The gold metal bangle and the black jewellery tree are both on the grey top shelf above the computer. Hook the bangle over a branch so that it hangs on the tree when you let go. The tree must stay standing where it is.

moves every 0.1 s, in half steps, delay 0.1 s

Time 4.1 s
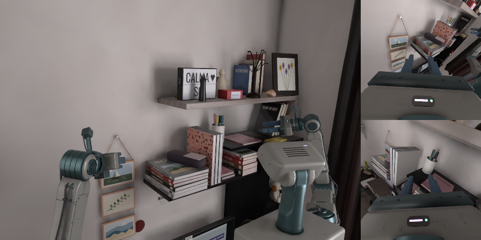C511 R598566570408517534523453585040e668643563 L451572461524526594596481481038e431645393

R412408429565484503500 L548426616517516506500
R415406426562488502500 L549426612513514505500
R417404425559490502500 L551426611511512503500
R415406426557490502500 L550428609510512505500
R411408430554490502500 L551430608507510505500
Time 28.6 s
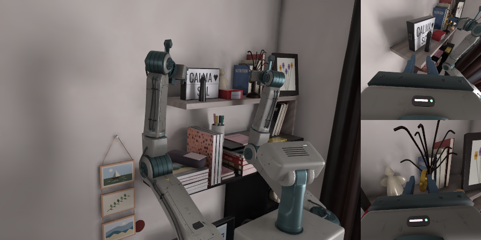C511 R592504601479491597598500521032e593597555 L500510516533527590594504465028e480584469

R514498441504500502509
R516494423510500502500
R518490407517500503522
R521488396521498505500
R521488399521498505528
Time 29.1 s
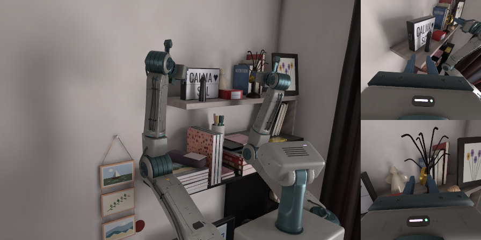C511 R595504587479485597598500521034e590598554 L500510516533527590594504465028e480584469

R517488416518500505500
R514490441514500503500
R508494468507500502500
hold
R502498496
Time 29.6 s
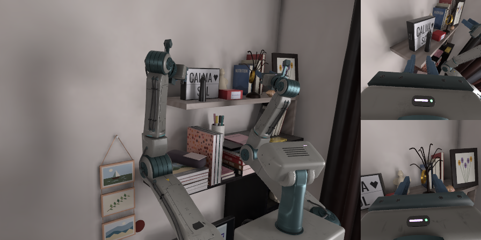C511 R598502573479474594598500522060e588597553 L500510516533527591594504465028e480585469

hold
hold
hold
hold
hold
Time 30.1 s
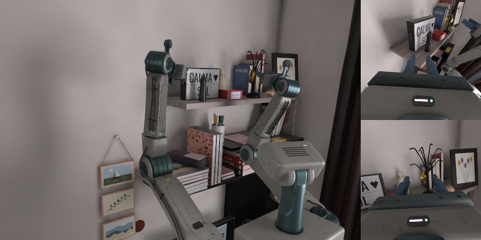C511 R597502573479474594598500522060e588597553 L500510516533527590594504465028e480585469

hold
hold
hold
hold
hold
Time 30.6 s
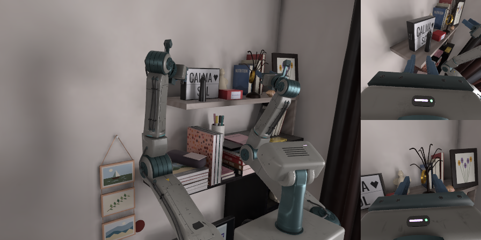C511 R597502573479474594598500522060e588597553 L500510516533527591594504465028e480585469

hold
hold
hold
hold
hold
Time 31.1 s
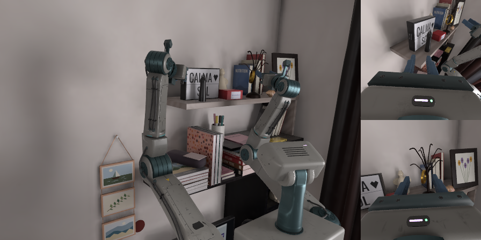C511 R597502573479474594598500522060e588597553 L500510516533527590594504465028e480585469

done
